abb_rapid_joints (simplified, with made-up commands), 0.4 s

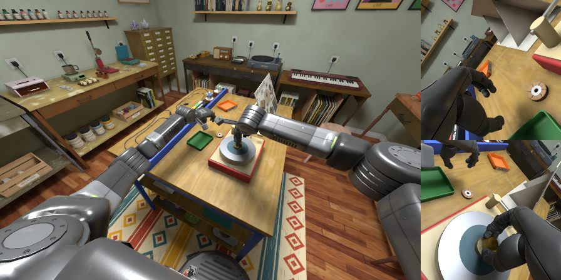R joints 87 8 -92 79 55 -69 66, 539 75 136, -1 1 -100, 98 22 0, 18, tips 14 32 123, 24 62 124, 7 69 125, -10 43 56, -22 41 51. L joints 53 31 -37 63 50 -40 -16, 696 275 86, 41 3 -91, -84 41 -36, 43, tips 15 -18 124, 24 -76 126, 6 -76 125, -10 -40 66, -21 -40 59. Torso joints 329. Base. Camera 60 32 578, 69 25 -68, 34 -94 0
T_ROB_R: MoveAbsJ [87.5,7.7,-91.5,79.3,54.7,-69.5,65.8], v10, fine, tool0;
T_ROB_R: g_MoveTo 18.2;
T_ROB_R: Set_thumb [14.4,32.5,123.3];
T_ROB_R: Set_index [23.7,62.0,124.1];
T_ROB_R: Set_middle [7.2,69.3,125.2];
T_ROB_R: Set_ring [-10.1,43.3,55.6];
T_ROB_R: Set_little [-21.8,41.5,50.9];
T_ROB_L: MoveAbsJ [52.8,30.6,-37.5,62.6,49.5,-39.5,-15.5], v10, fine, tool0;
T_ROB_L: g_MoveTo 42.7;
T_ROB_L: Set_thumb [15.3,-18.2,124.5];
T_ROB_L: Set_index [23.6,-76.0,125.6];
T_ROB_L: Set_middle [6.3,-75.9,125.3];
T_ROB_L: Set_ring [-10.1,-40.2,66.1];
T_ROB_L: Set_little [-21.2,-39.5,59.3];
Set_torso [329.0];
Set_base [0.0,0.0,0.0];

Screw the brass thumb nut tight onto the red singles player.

T_ROB_R: MoveAbsJ [87.1,-10.0,-90.8,57.7,52.6,-100.0,107.4], v300, fine, tool0;
T_ROB_R: g_MoveTo 3.3;
T_ROB_R: Set_thumb [14.4,39.6,121.3];
T_ROB_R: Set_index [22.6,58.3,123.1];
T_ROB_R: Set_middle [6.3,57.4,121.3];
T_ROB_R: Set_ring [-10.2,43.6,55.4];
T_ROB_R: Set_little [-21.4,41.5,50.9];
T_ROB_L: MoveAbsJ [52.6,30.8,-37.4,63.5,48.9,-39.9,-14.8], v10, fine, tool0;
T_ROB_L: g_MoveTo 42.6;
T_ROB_L: Set_thumb [15.2,-18.4,124.5];
T_ROB_L: Set_middle [6.4,-75.8,125.3];
T_ROB_L: Set_ring [-10.1,-40.2,66.2];
T_ROB_L: Set_little [-21.6,-39.5,58.6];
Set_base [-0.2,-0.1,0.0];
